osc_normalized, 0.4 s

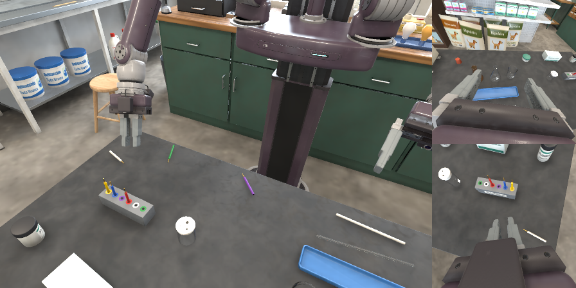R 582 -301 109, 51 23 -83, 39 -92 -1, 18. L 561 293 249, 85 -17 -50, -22 -98 -4, 94. Camera 941 133 542, -68 -34 -65, -46 89 1

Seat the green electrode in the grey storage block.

[-0.302, 0.117, -0.063, -0.170, 0.422, -0.006, 0.46, 0.000, 0.000, 0.000, 0.000, 0.000, 0.000, -1.00]
